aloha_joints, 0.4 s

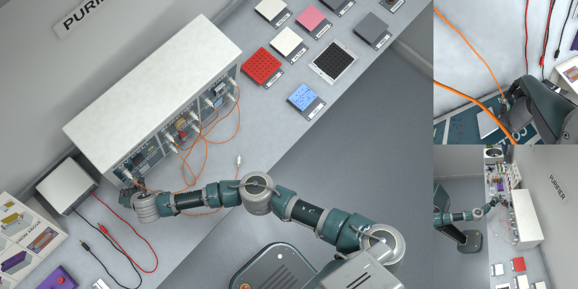R joints 66 -15 -86 42 38 -60 -58, 669 177 68, 75 -42 -51, -9 69 -71, 5, tips 20 32 107, 18 58 108, 6 45 62, -10 44 56, -22 42 51. Torso joints 794. Base. Camera 292 161 1483, 20 -19 -96, -65 -76 1
[1.158, -0.255, -1.508, 0.733, 0.666, -1.044, -1.020, 0.05, 0.020, 0.032, 0.107, 0.018, 0.058, 0.108, 0.006, 0.045, 0.062, -0.010, 0.044, 0.056, -0.022, 0.042, 0.051, 0.794, 0.000, 0.000, 0.000]

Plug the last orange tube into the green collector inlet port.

[1.138, -0.147, -1.570, 0.967, 0.545, -1.047, -0.927, 0.12, 0.018, 0.029, 0.107, 0.017, 0.065, 0.108, 0.006, 0.043, 0.069, -0.010, 0.043, 0.059, -0.022, 0.041, 0.054, 0.794, 0.000, 0.000, 0.000]
